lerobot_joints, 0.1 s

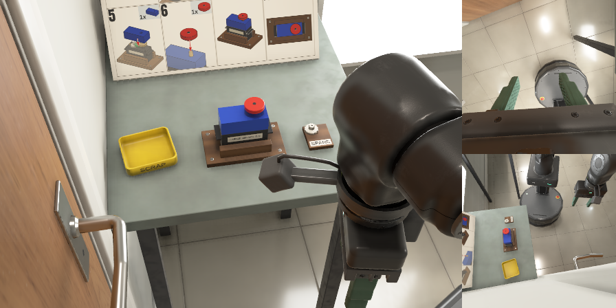R joints -30 31 67 0 82 27, 550 212 220, -1 0 -100, 6 -100 0, 60. Torso joints 371. Camera 633 517 739, 9 -65 -75, -99 -12 -2
{"j1.pos": -30.3, "j2.pos": 31.3, "j3.pos": 66.8, "j4.pos": 0.3, "j5.pos": 82.1, "j6.pos": 27.0, "grip.pos": 55, "t1.pos": 370.7}

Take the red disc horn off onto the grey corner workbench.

{"j1.pos": -25.1, "j2.pos": 31.4, "j3.pos": 67.8, "j4.pos": -0.2, "j5.pos": 80.9, "j6.pos": 20.4, "grip.pos": 55, "t1.pos": 370.7}
